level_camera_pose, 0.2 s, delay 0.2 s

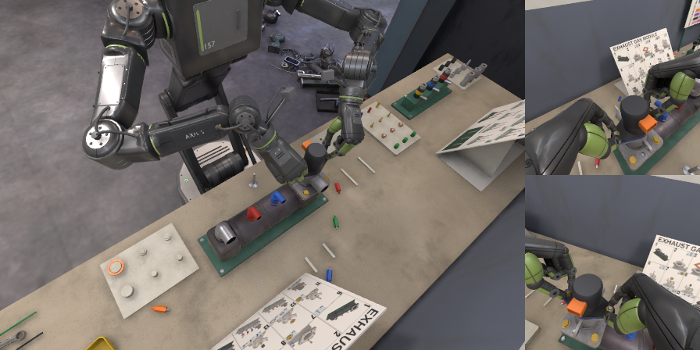R 129 609 396, 34 90 27, 60 1 -80, 0, tips 15 35 124, 16 57 126, 6 43 71, -10 41 63, -22 40 57. L 211 608 456, -40 90 -17, -40 0 91, 0, tips 15 -37 124, 16 -57 125, 7 -44 68, -10 -41 60, -21 -40 55. Base. Camera 821, 5 85 53, 100 -6 0
R532652349534590527560501420000t500500500i500500500m500500500r500500500l500500500 L553652364460590483460500591000t500500500i500500500m500500500r500500500l500500500 B500500500

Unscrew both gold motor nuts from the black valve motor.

R532653349521590538587501450000i500498500m500500501r500500501l500499500 L552652364477590463416501554000t500497499i500502499r500500501l501500500
